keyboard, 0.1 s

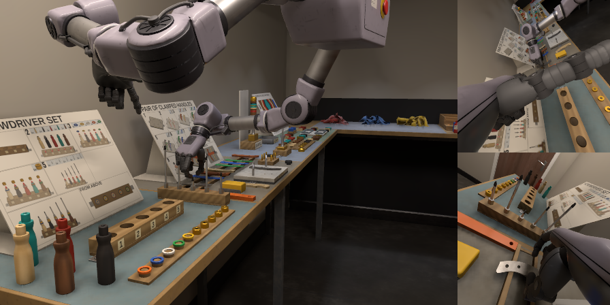R -118 308 1259, 0 100 0, -57 0 -82, 18, tips 16 23 108, 23 69 110, 5 43 74, -11 40 66, -27 38 59. L -247 79 903, -1 99 -17, -4 -17 -98, 75, tips 122 -2 33, 30 -143 97, 5 -41 64, -11 -38 59, -27 -36 55. Base. Camera 1196, 0 18 98, 100 0 0

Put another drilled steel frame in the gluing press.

R> f8 L> x1
